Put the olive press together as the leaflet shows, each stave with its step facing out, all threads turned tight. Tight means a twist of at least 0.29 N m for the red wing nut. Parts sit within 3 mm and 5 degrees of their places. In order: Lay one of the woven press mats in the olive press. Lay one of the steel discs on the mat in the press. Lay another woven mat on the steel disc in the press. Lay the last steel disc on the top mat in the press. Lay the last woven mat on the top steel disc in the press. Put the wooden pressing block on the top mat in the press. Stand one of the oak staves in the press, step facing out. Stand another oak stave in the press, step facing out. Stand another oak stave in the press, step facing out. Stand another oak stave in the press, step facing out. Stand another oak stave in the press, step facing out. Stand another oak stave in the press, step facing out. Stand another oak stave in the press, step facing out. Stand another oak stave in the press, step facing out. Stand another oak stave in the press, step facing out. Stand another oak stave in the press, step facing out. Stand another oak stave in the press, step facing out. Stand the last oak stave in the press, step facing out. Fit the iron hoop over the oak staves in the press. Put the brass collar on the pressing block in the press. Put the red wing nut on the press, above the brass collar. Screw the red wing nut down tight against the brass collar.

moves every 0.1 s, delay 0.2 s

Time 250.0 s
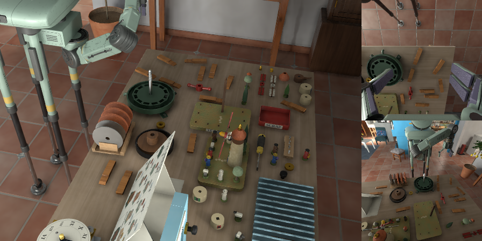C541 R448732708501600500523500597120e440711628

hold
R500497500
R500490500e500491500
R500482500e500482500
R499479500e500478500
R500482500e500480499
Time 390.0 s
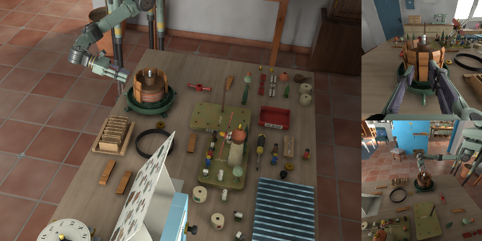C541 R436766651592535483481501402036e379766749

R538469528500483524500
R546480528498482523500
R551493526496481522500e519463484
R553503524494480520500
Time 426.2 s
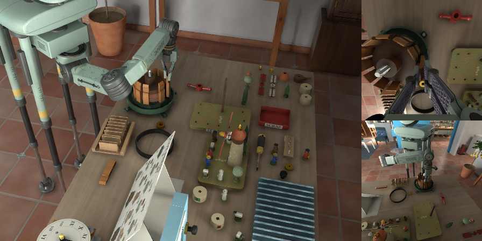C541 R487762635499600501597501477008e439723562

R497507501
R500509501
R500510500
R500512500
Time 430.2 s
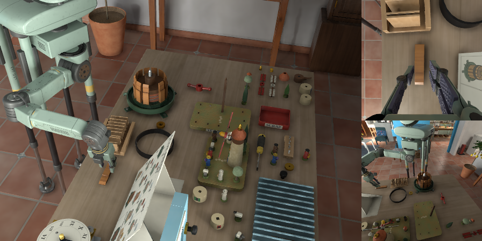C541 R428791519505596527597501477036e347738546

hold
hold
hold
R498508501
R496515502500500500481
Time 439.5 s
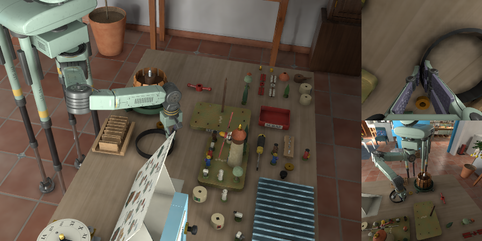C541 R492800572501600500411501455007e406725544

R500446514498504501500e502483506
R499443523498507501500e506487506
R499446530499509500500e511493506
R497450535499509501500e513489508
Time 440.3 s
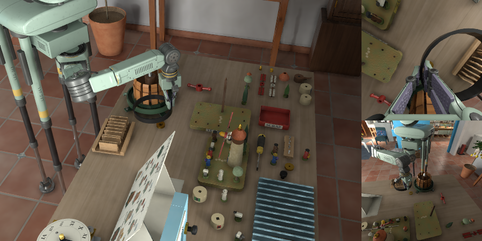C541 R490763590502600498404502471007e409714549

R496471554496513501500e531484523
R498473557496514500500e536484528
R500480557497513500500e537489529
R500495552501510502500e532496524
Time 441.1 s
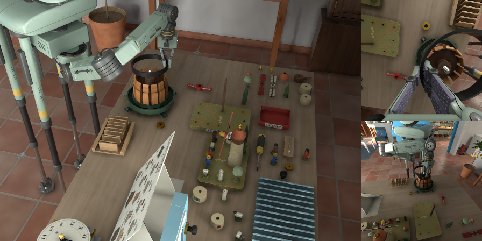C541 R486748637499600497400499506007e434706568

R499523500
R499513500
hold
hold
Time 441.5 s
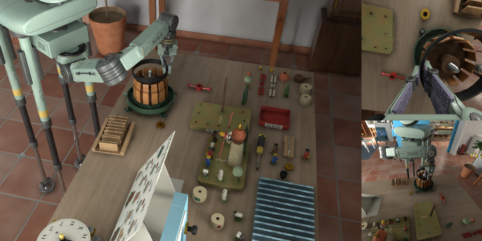C541 R486758639499600499400499506007e435710566

hold
R500503500500500500500
R500506500499500498500
R499505500499500497500
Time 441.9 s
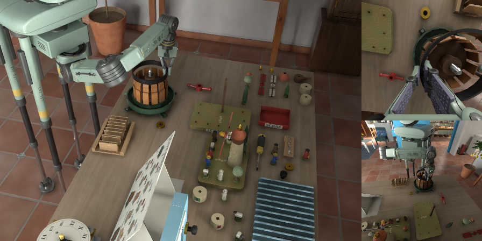C541 R486759639499600499400499506007e435710566

R498502500500500495500
R497500500500500494500e494504493
R497499500499500494500e497508493
R497499500499500495500e498509493
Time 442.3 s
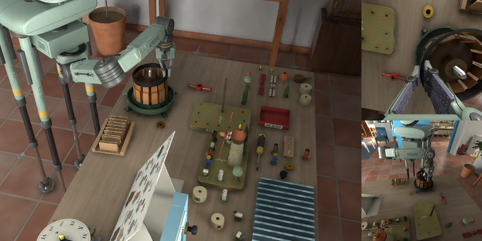C541 R486762639508600499401509506007e433711563

R497500500500500494510e498508494
R498499500500500496508
hold
hold
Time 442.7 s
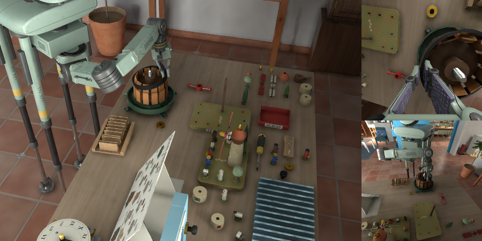C541 R485762639518598498402518506014e432713561

hold
hold
hold
hold
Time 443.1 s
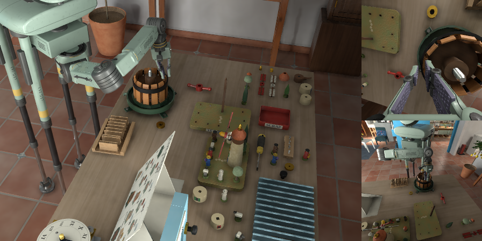C541 R485762639517599498402517506016e432713561

R500488499
R501476496500500501534
R505471481502502504500
R507475464504504507500e488506490
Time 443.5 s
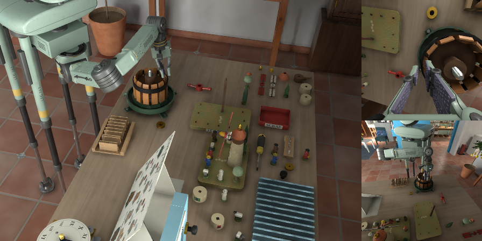C541 R485758638517599498402517506016e431713561

R505489451504502508500e484517482
R500504446503498508500
R493522449500496508500
R488536455496495507500e476511484
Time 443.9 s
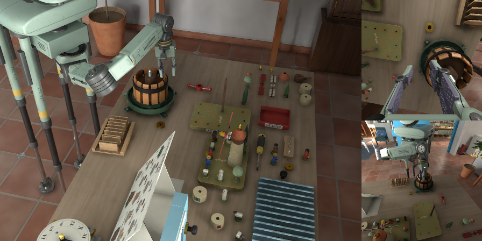C541 R487750622507600503401507509045e426715557

R487546463495497505500e474504487
R488551471496500502500e477511487
R491553477e481524485
R493554481500501498500
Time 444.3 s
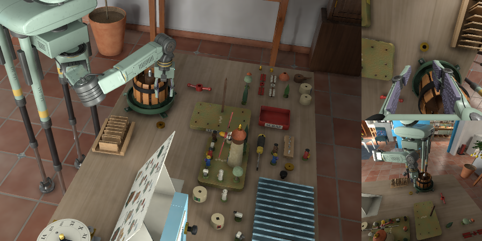C541 R483767604498600499400498504050e416721549

R494546487501501498500
R495539491501501498500
R498530495
R499522498
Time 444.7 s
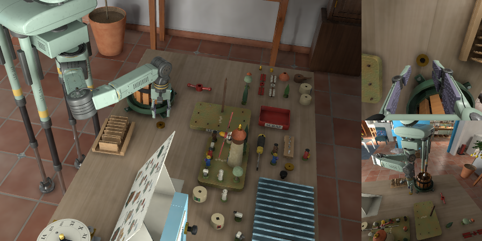C541 R480789596500600499400500505050e408731543

R500513499
hold
hold
hold
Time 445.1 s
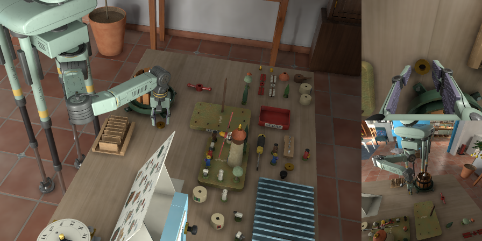C541 R480797595501600499400501506050e407736542

R500508501
R499515501500500500479
R499511500
R500503500
hold
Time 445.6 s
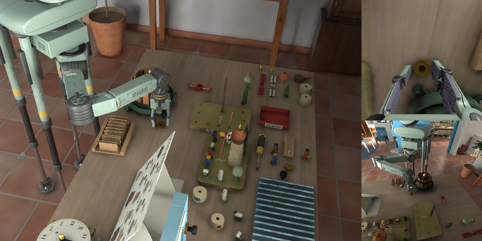C541 R479801595500600499400501506048e407738541

hold
hold
hold
hold
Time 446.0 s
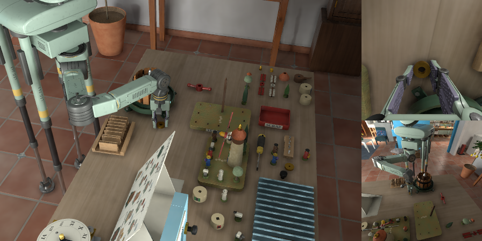C541 R480801595501600499400501506038e407738541

R500498500
R500488500
R500474501e499490501
R500460505e502484503
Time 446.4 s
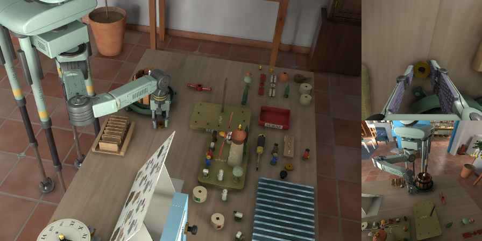C541 R480801595501600499400501506036e407738541

R500451509
R501445514500499501500
R500445519500498501500
R499445525499496502500
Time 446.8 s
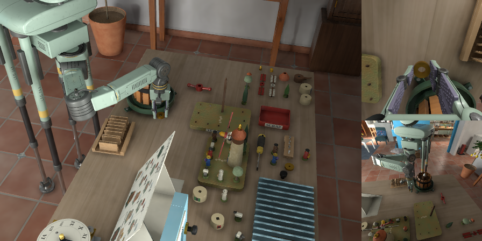C541 R479782598501600499400501506036e408728544

R497448529498493503500e521471518
R493454536498490504500e525474521
R487462541498488505500e524475522
R481466545499488503500e519477520
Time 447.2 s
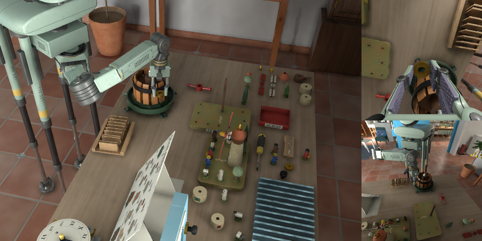C541 R478758610498600497400498498036e417715552

R478472545501490500500e514482517
R480487546503490497500
R486504543505490496500
R493515529504493497500
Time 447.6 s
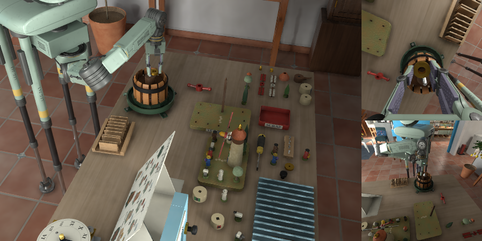C541 R471746627496600495402495483036e422707558

R497519514502496498500
R499514504
R500506501
hold
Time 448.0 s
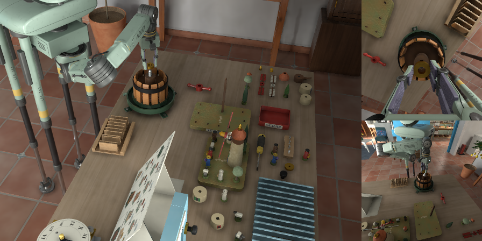C541 R466750640501600499404500472036e426707561

hold
R501504500
R501509499
R500511499
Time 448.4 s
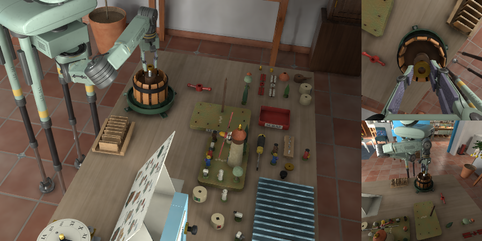C541 R466751640501600499404501471036e426708560

R500511500e503508497
R500512500e503509496
R501513500e502506497
R501512500e501504498
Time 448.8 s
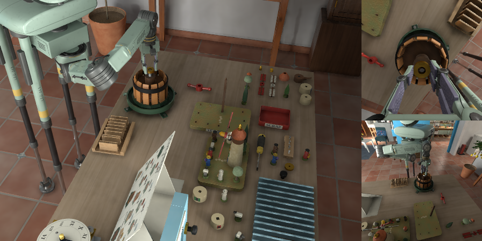C541 R466756640501600500404501472036e427710560

R501510500
hold
R500501499
hold
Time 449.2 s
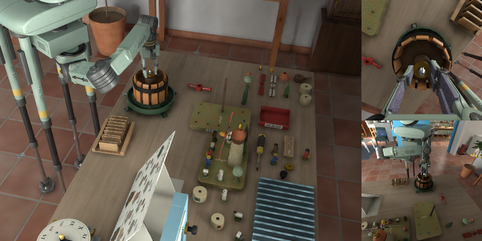C541 R466761640501600499404501471036e428712559

hold
R501500500500500500515
hold
hold
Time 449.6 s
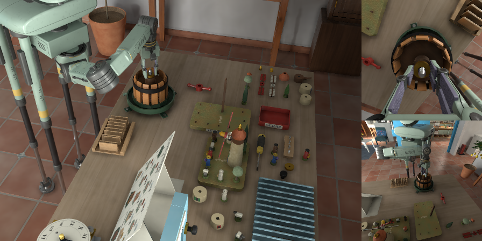C541 R466761640501600500404501472036e428712559

hold
hold
hold
R500498500
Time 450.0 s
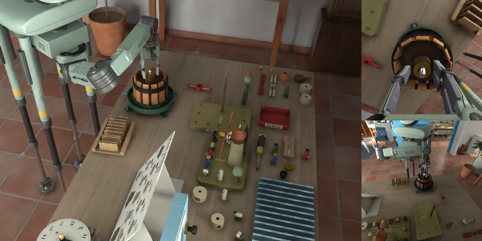C541 R467761640501600500404501472052e428712559

R500487500
R502476500501499500496
R512471502502496501500
R525473506503492501500
